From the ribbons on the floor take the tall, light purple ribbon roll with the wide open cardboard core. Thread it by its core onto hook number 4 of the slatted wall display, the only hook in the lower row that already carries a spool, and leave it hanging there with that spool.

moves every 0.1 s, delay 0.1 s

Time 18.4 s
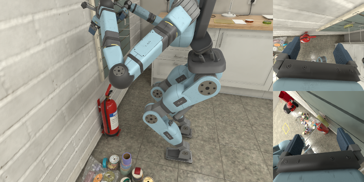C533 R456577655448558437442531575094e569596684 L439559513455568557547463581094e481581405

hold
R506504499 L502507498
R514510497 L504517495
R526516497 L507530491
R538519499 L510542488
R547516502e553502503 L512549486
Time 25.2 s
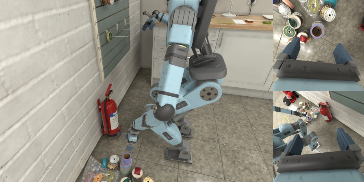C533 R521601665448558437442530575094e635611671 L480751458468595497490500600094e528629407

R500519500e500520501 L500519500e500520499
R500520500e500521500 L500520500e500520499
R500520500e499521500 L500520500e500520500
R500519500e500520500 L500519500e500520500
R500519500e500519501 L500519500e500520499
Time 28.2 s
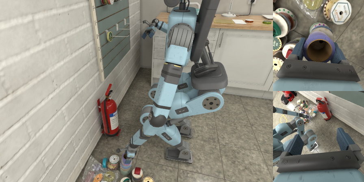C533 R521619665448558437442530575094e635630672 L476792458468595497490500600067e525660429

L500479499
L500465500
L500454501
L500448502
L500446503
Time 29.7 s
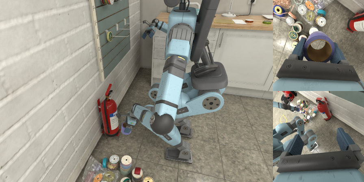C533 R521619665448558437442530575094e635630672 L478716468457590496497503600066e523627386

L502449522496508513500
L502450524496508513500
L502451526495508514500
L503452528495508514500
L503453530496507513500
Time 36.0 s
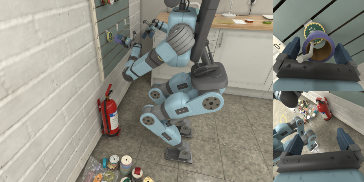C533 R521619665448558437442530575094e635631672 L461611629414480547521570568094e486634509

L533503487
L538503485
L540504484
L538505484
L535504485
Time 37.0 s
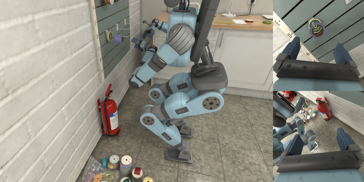C533 R521619665448558437442530575094e635631672 L492614616414480547521570568094e495645503

hold
hold
hold
hold
hold
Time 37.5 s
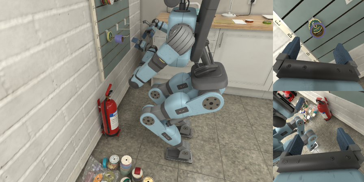C533 R521619665448558437442530575094e635631672 L492614616414480547521570568094e495645504

hold
hold
hold
hold
hold
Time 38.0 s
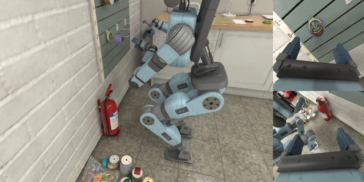C533 R521619665448558437442530575094e635631672 L492614616414480547521570568094e495645504

done
